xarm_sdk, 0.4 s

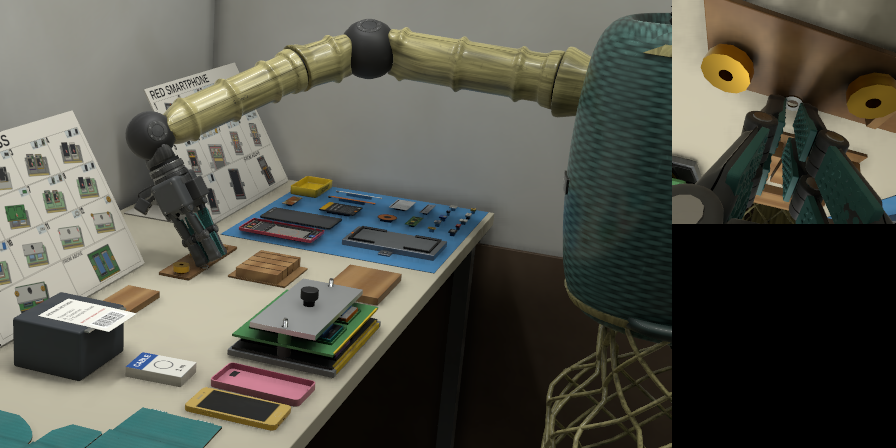R 810 5 836, -51 11 -85, -21 -98 0, 10. Base. Camera 373 1862 1494, 11 -95 -30, -99 -13 7
arm.set_servo_cartesian([810.2, 5.3, 836.2, -179.8, 31.7, -12.3])
arm.set_gripper_position(78)
base.move(0.0, 0.0, 0.0)

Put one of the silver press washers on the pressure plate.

arm.set_servo_cartesian([809.3, 4.5, 838.3, -179.9, 31.7, -12.3])
arm.set_gripper_position(154)
base.move(0.1, 0.0, 0.0)
